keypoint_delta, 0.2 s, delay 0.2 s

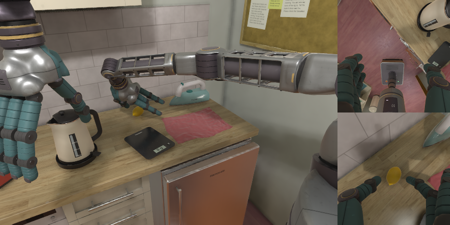R -215 562 1118, 15 82 55, 96 0 -26, 85, tips 0 -58 232, 37 160 210, 0 55 234, -37 160 210. L -304 312 455, 0 100 0, 30 0 95, 202, tips 0 120 232, 37 -117 234, 0 -117 234, -37 -117 234. Camera 640, -1 48 88, 100 3 0

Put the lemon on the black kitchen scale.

R505532519494499502503501501t500500500i500506495m500501500r500506495 L500500500
